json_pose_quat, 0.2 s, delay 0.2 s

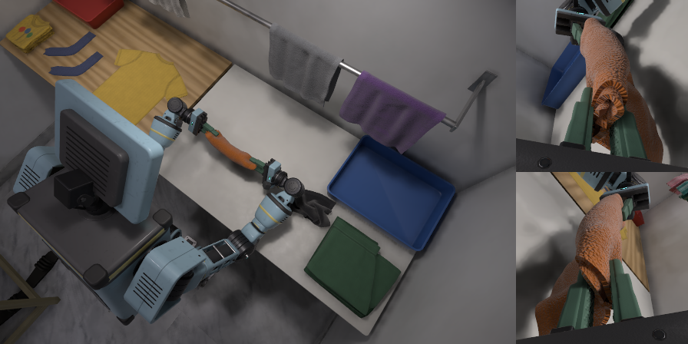R 533 -147 149, -1 99 -17, 43 16 89, 16. L 536 61 149, 0 -98 -18, -43 16 -89, 15. Base. Camera 213 -483 1267, 25 25 -94, 61 -79 -5
{"right": {"position": [0.533, -0.147, 0.149], "rotation": [0.144, -0.167, -0.746, -0.628], "gripper": 0.016}, "left": {"position": [0.536, 0.061, 0.149], "rotation": [0.138, 0.168, -0.750, 0.625], "gripper": 0.015}, "base": [0.000, 0.000, 0.000]}

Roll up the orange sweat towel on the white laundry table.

{"right": {"position": [0.534, -0.147, 0.149], "rotation": [0.146, -0.169, -0.746, -0.627], "gripper": 0.011}, "left": {"rotation": [0.140, 0.170, -0.749, 0.625], "gripper": 0.010}}
